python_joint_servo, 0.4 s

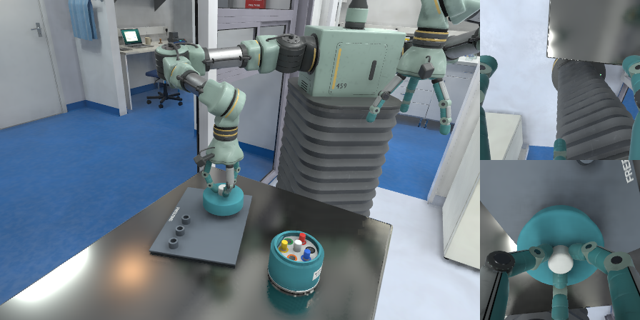R joints 68 82 -80 118 -128 98 -8, 360 -440 72, 0 -1 -100, -97 -26 0, 22, tips 0 -18 146, 16 10 147, -17 10 146. L joints 109 7 -85 88 -113 121 -48, 451 -43 308, 0 0 -100, 0 -100 0, 142, tips 0 82 147, 71 -41 147, -71 -41 147. Torso joints 430. Base. Camera 1069 -500 517, -88 13 -45, 12 99 5
right.servo_j([1.191, 1.433, -1.389, 2.063, -2.241, 1.707, -0.144])
right.gripper.move(0.022)
right.move_thumb(0.000, -0.018, 0.146)
right.move_index(0.016, 0.010, 0.147)
right.move_middle(-0.017, 0.010, 0.146)
left.servo_j([1.898, 0.115, -1.482, 1.536, -1.969, 2.104, -0.833])
left.gripper.move(0.142)
left.move_thumb(0.000, 0.082, 0.147)
left.move_index(0.071, -0.041, 0.147)
left.move_middle(-0.071, -0.041, 0.147)
torso.move(0.430)
base.move(0.000, 0.000, 0.000)

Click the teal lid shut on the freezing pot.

right.servo_j([1.219, 1.438, -1.372, 2.071, -2.237, 1.757, -0.167])
right.gripper.move(0.007)
right.move_thumb(0.000, -0.007, 0.141)
right.move_index(0.002, 0.001, 0.139)
right.move_middle(-0.006, 0.003, 0.140)
